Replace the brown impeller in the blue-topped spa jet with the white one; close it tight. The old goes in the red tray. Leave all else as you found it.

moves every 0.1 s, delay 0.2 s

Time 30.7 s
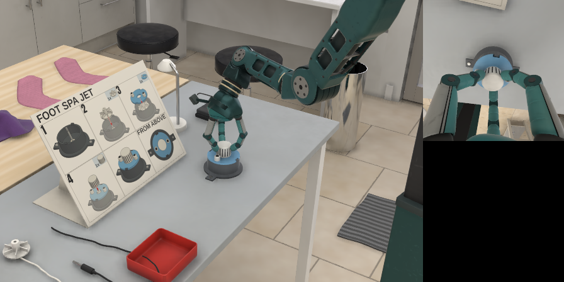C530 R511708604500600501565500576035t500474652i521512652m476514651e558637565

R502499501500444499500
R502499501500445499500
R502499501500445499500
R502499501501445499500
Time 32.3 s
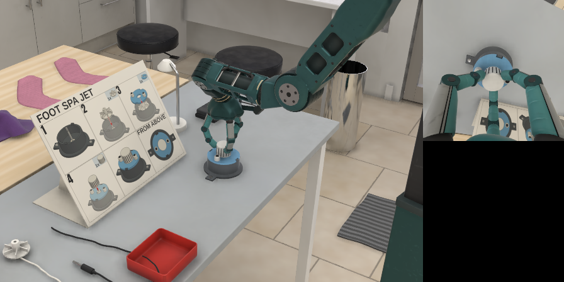C530 R512708603501600499448499415035t500474652i521512652m476514651e556643549

R499496501501449501500m531484482
R500497501501458501500m531484482
R499499501501471501500m531484482
R499500501500487500500m531484482
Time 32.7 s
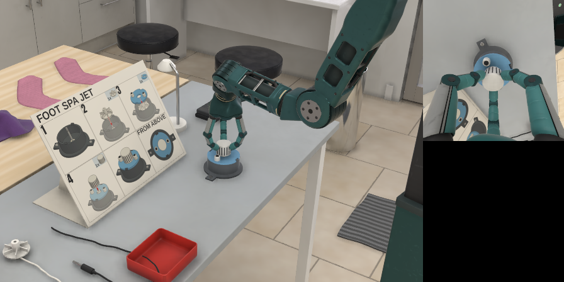C530 R511706604500600500523500403035t500474652i521512652m476514651e566648544

R500500501500497500500m531484482
Rm531484482
Ri471484482m531484482
Rm531485482
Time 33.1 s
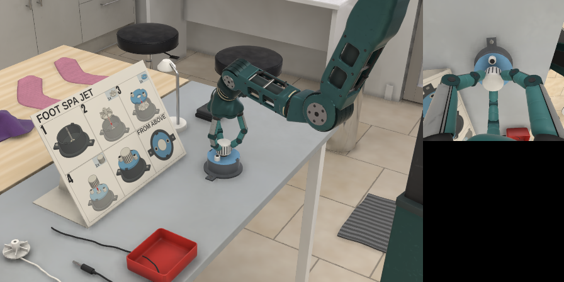C530 R511706604500600500541500409035t500474652i521512652m476514651e567648543

R499500500m531485482
Rm531485482
Rm531485482
Rm531485482
Rm531485482
R500496500m531485482
R500488500i471484482m532485482
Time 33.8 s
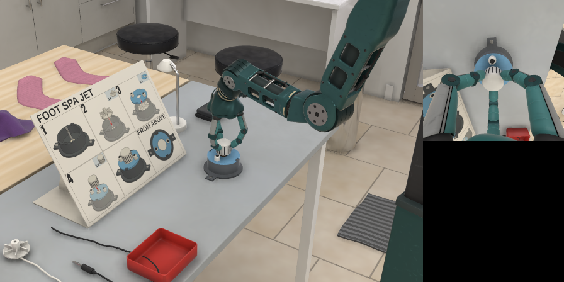C530 R511706604500600500541500409035t500474652i521512652m476514651e567648543

R504482502499503500500i471484482m532485482
R512480504499508500500i471484482m532485482
R520486508500512500500i471484482m532485482
R526498511500516499500i471484482m532485482
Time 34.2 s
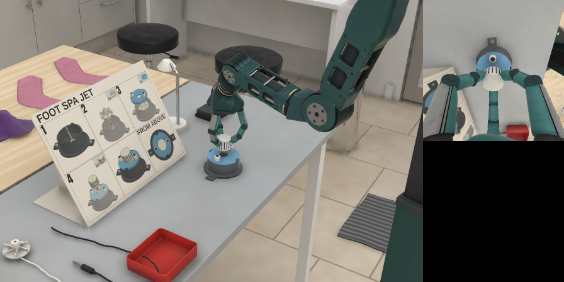C530 R512700605500600500538500408035t500474652i521512652m476514651e568648543

R529506513500518499500i471484482m532485482
R529508513500518500500i471484482m532485482
R529508513500518500500i471484482m532485482
R529508513500518499500i471484482m532485482
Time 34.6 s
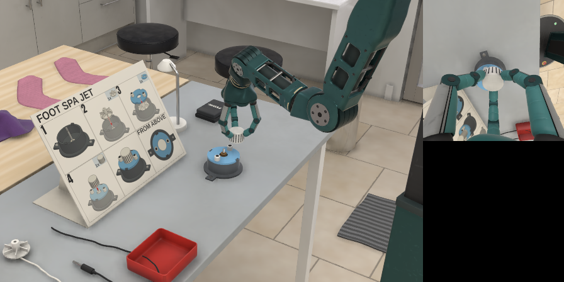C530 R524700610500600500515500401035t500474652i521512652m476514651e571649543

R529509513500518499500i471484482m532485482
R529510513500518500500i471484482m532486482
R525516512500515500500m532486482
R518527508500510499500m532486482
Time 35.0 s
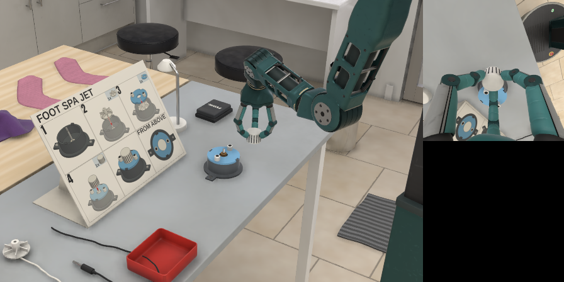C530 R536703615500600500488500401035t500474652i521512652m476514651e573649545

R510531505500506499500m532486482
R504526502i471484483m532486482
R500519500501501500500i471484483m532486482
R500514499i471484483m532486482
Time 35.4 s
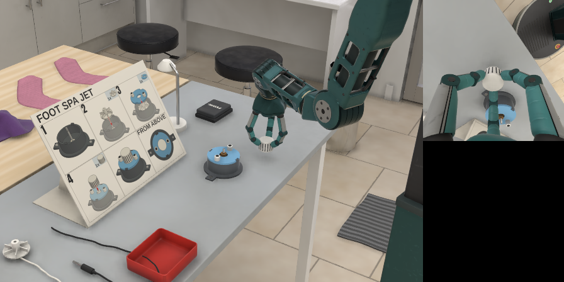C530 R543714618500600499474499403035t500474652i521512652m476514651e573648546

R500508500i471484483m532486482
R500503500i471484482m532486481
Ri471484482m532486481
Ri471484482m532486481
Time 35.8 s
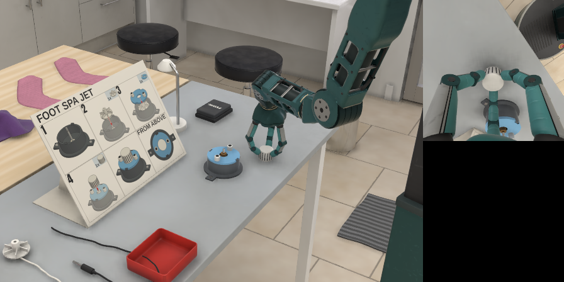C530 R543720619500600500474500403035t500474652i521512652m476514651e573648547

Ri471484483m532486482
Ri471484483m532486482
Ri471484482m532486481
Ri471484482m532486481
Ri471484482m532486481
Ri471484482m532486482
Ri471484482m532486482
Rt500513495i484492493m518493493
Rt500501500i499500500m501500500
Rt500499500i501500500m499500500
R500501500t500499500i501501500m499501500
Rt500498499i501501499m499501499
Rt500498500i502501500m498501500
Rt500491500i510506500m492504500
Rt500486501i515509501m487507501
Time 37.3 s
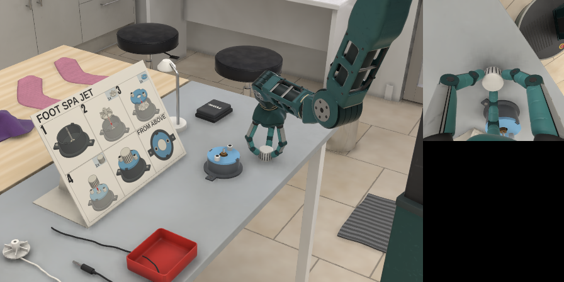C530 R543720618500600500474500403040t500471652i523513652m474515652e573648547

Rt500482500i518510500m484509500
Rt500481500i517510500m483510500
Rt500484500i515509500m485508500
Rt500489500m491505500
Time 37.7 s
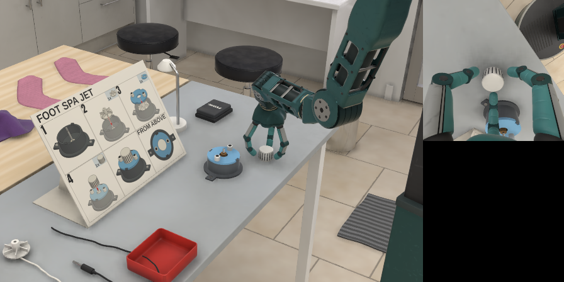C530 R543720618500600500474500403073t500455652i538522653m461523652e573648547

hold
hold
R500495500
R500486500
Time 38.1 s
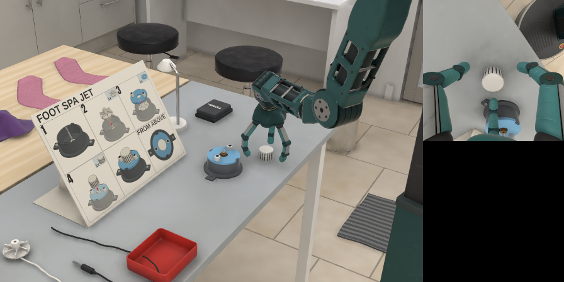C530 R543720618500600500474500403099t500442652i550529653m450529652e573648547

R499475499
R497466498
R486468494500503500500
R471477487500508500500
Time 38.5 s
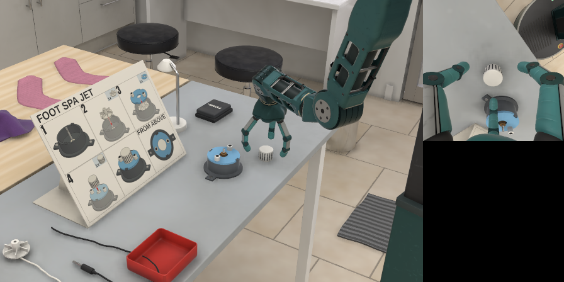C530 R543712618500600500474500404100t500442652i550529653m450529652e573649545

R459487482499511500500
R452494480499512500500
R452499479499513500500
R454503479500512500500
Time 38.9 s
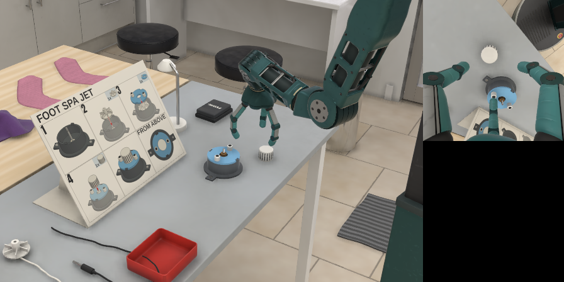C530 R529703612500600500462500407100t500442652i550529653m450529652e565647547

R464510484500509500500
R480519491499505500500
R493524497499502500500
R498523499
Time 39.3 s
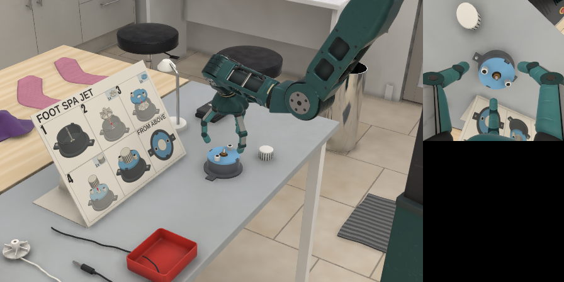C530 R512706604500600501448501414100t500442652i550529653m450529652e555643550

R500515500
R500507500
R500501500
hold
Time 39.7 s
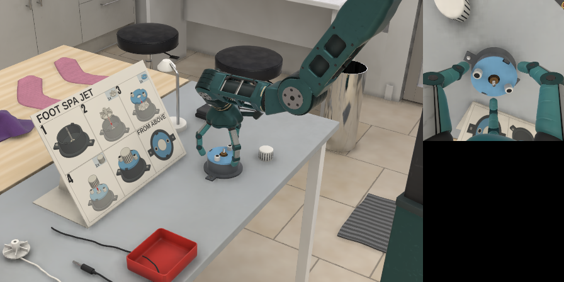C530 R511714604501600500448500415100t500442652i550529653m450529652e553642551

hold
hold
hold
hold
Rt500506500i496498500m505497500
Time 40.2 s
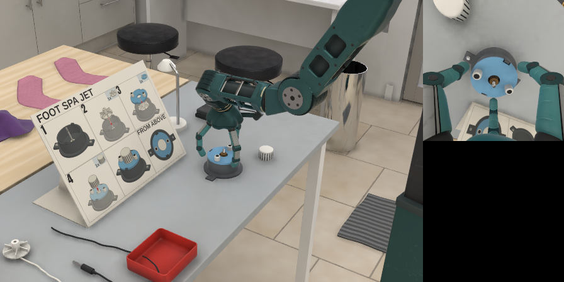C530 R511714604500600500448500415100t500442652i550529653m450529652e553642550

R501501499
hold
Rt500505500i496498500m505497500
Ri496498500
Rt500499500i496498500m500500501
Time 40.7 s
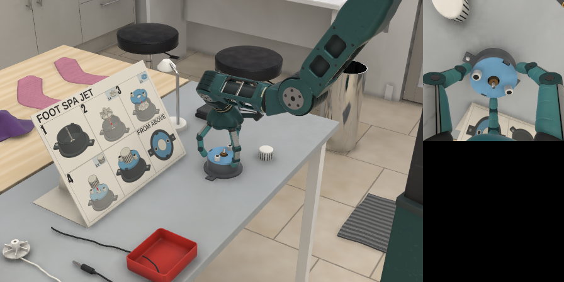C530 R511715604500600500448500415089t500448652i546527653m454526652e553642550

Rt500501500i498499500m503499500
Rt500505500i494496500m508496500
Rt500507499i493496499m509495499
R500499500
R500491500
R500483500t500506500m508495499
R500477500
R499475498500499500500
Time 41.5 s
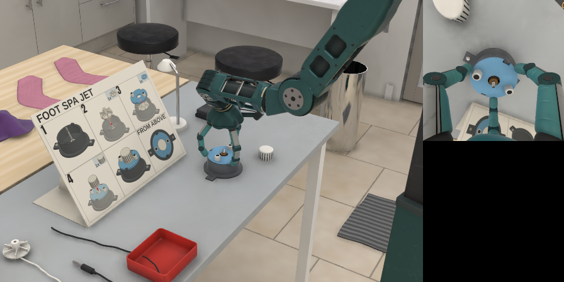C530 R511712604500600500448500415087t500449652i545526653m455526653e554642550

R496478491500494500500
R493483483500488500500
R491493477500484500500
R490501474500483500500
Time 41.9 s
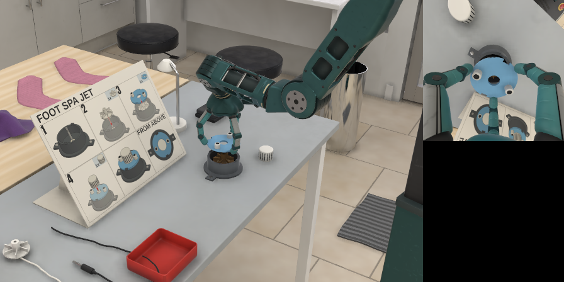C530 R510702601500600500453500412086t500449653i545526652m455526652e556644546

R490505473500482500500
R490505473500481500500
R490505473499482500500
R490505473499482500500
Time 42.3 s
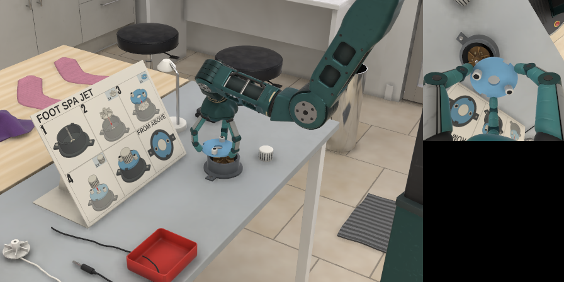C530 R506703590500600501478501403086t500449653i545526652m455526652e560647540

R490504473500482501500
R490505473500482501500
R490509474500482500500
R490514475499483500500
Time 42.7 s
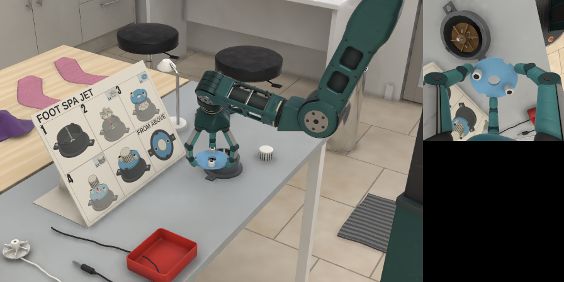C530 R502705578500600501505501400086t500449653i545526652m455526652e564649535

R494525482499487500500
R497533490500493500500
R498531495500497501500
R499524499
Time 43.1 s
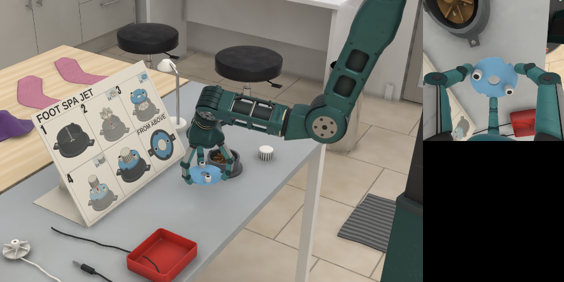C530 R499713569501600500527500404086t500449653i545526652m455526652e565649532

R500518500
R500512500
R500505500
hold
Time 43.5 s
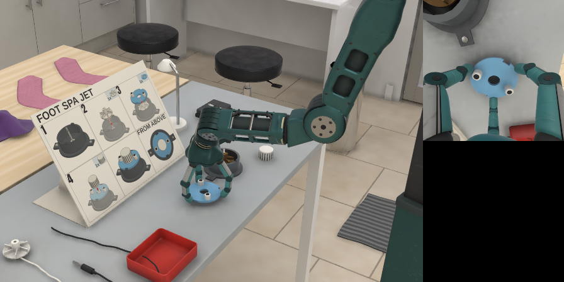C530 R498723568500600500528500404086t500449653i545526652m455526652e564649533

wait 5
Rt500503500i497498500m504497500
Rt500501500i500500501m500500501
Rt500499500i501501500m499501500
R500500500t500498500i502501500m499501500
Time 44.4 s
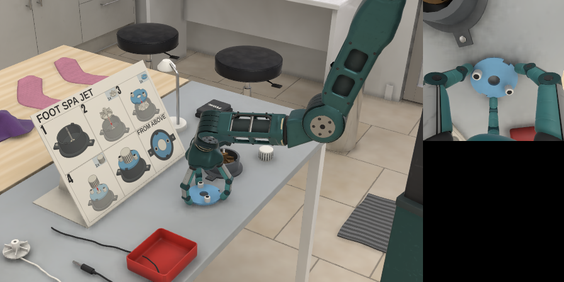C530 R498724568500600500528500404087t500448653i545526653m455526653e564649533

R500498500t500497500i502501500m498501500
R500496500t500497500i503502500m498501500
R500496500t500492500i507504500m493504500
Rt500492500m493504500
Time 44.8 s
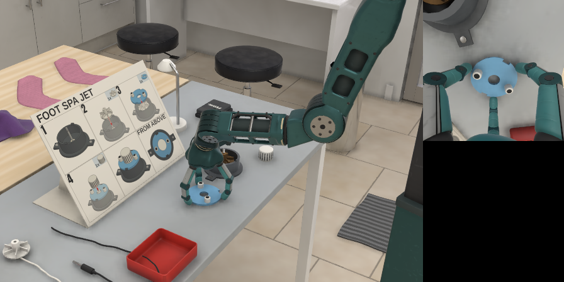C530 R498723568500600500528500404092t500446653i547527653m453527653e564649533

hold
hold
hold
hold
R500490500t500505500i498499500m502499500
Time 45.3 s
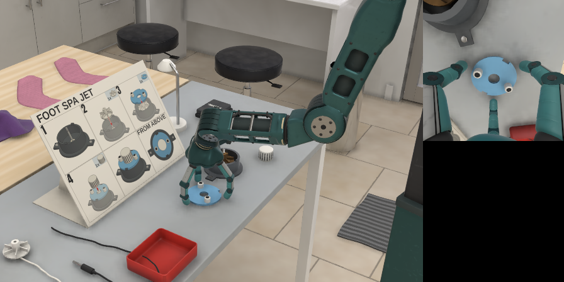C530 R498722568500600500528500404107t500438653i553531653m446531653e564649533

R500479500t500511500i493496500m506496500
R501469502t500513500i490494500m510494500
R502465505i490494500m510494500
R506468516500502499500i490494500m510494500
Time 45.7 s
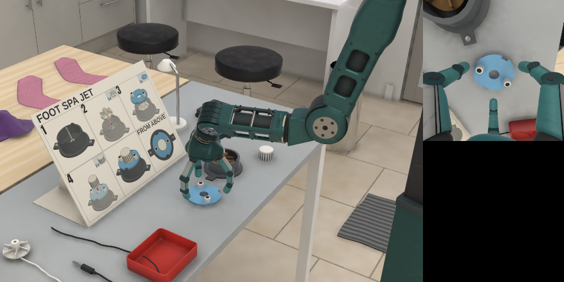C530 R498714569500600500528500404093t500447653i548528653m451528653e566649532

R510477527500503499500t500503500i490494500m510494500
R513485537500504500500t500507500i490494500m510494500
R515491541500504500500t500512500i489494500m511494500
R515494542500504500500t500512500i489494500m511494500
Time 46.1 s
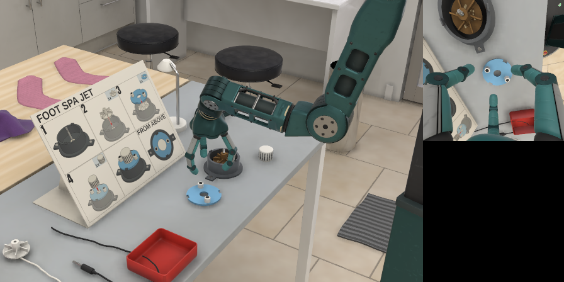C530 R502704579500600500524500403071t500453653i536521653m463521653e567649535

R516495541500504500500t500513500i489494500m511494500
R516497540500505500500t500513500i489494500m511494500
R514500536501504500500t500513500i494496500m510494500
R509511524501502500500t500506500i495497500m506497500
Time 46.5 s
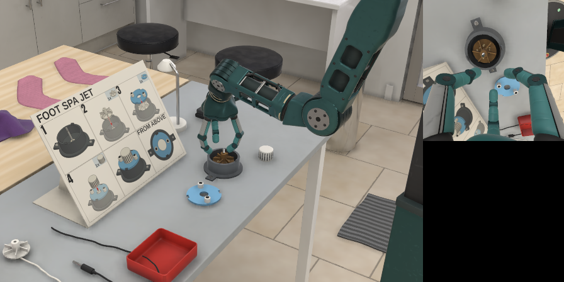C530 R509702597500600499518499402042t500469653i524514653m475514653e565648541

R504521511t500506500i496498500m504498500
R501523503500501499500t500504499i494497498m505497498
R500520500t500503500i498499500m501499500
R500517500501500500500
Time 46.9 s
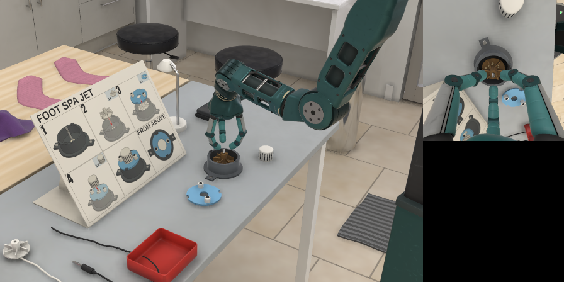C530 R511709604500600499515499401026t500478653i518511653m482510653e564647544

R500514500
R500508499
Rm499500500
hold
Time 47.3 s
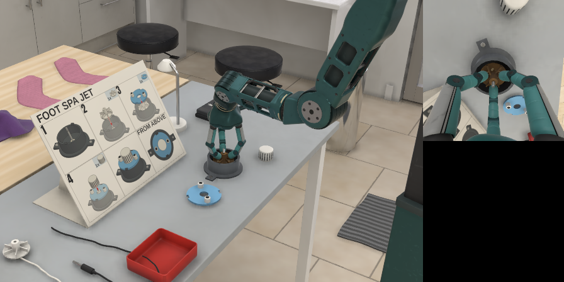C530 R511714604500600500515500401024t500479653i518510653m483510653e564647544

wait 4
Rt500506500i495497500m505497500
R500500501
Rt500506500i495497500m505497500
Rt500506499i495497499m506497499
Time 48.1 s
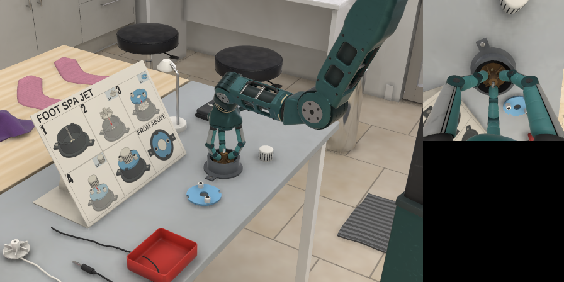C530 R511714604500600500515500401021t500482653i516509653m484509653e564647544

Rt500502499i495497499m501499499
Rt500502499i498499499m503498499
Rt500506497i493496496m508495496
Rt500510495i489494493m513492492
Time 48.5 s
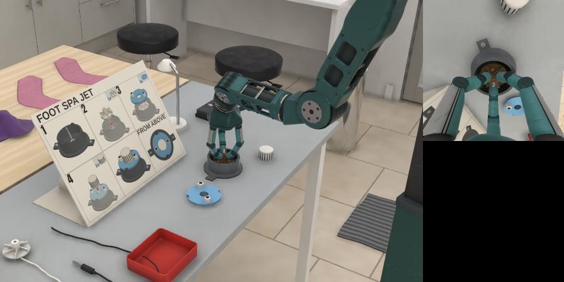C530 R511714604500600500515500401013t500485653i512507653m486508653e564647544

R500495500t500509496i490494494m512493494
R500486500
R501479500i491495495
R501475500
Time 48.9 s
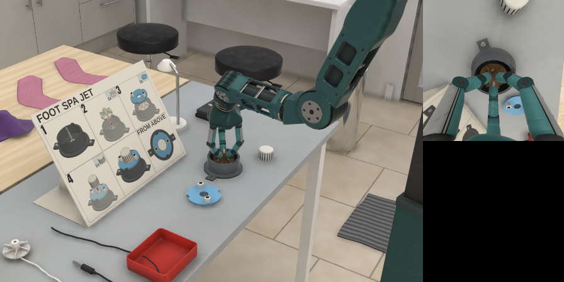C530 R511712604500600500515500401011t500487652i511507652m487508653e564647544

R500474499t500509496i490494495m513492493
R500473499t500510495i488493493m514491491
R497475492500498500500t500511495i487493493m516491491
R492479479500493500500
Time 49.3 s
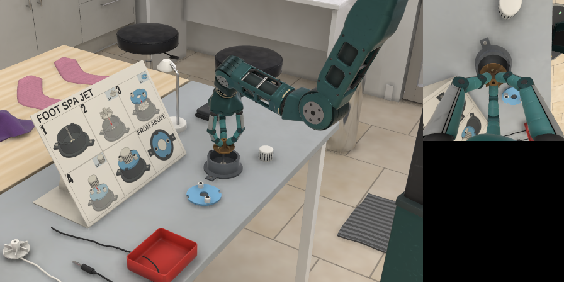C530 R511701604500600500515500401011t500487652i511507652m487508653e565647544

R487488465499489500500m515491491
R483497455499486500500
R482503449500484500500
R481504448500484500500t500509495i489494494m514492492
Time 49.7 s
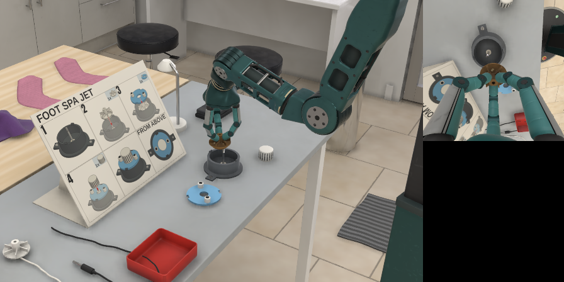C530 R506695590500600500530500405011t500487652i511506652m487507653e567649538

R481505449499484500500t500510495i487493493m515491491
R481505449499484500500i487493493m515491491
R480504449499483500500i487493493m515491491
R481504449499483500500i487493493m515491491
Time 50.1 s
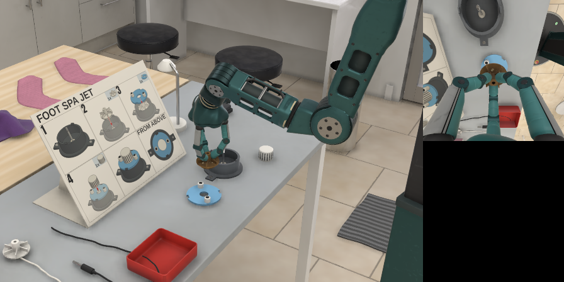C530 R498697568500600501552500414011t500487652i511506652m487507653e569650532

R481505449499484500500
R481505448499484500500
R481504449500484501500
R481504449500484501500
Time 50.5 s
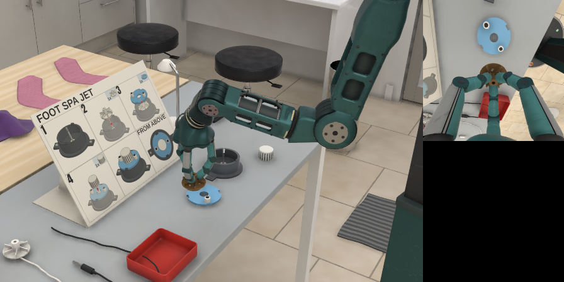C530 R490699545501600500571500430011t500487652i511506652m487507653e568650528

R481505449499484500500
R481505449499484500500
R481504450499484500500
R483503452499485500500
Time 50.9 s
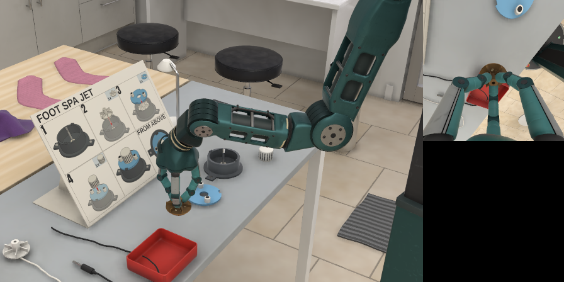C530 R482701523500600501586500449011t500487652i511506652m487507653e562648523

R486503460499487500500
R489502471499491501500
R493501482499495501500i487494493m515490491
Rt500509496i489495494m513491492
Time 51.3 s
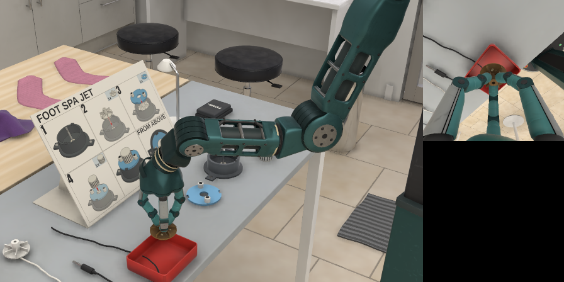C530 R476703506500600501594500466011t500487652i511506652m487507653e556646518

Rt500507497i491496496m511492494
Ri491497496m511492494
Ri491497496m512492493
Ri491496495m512492493
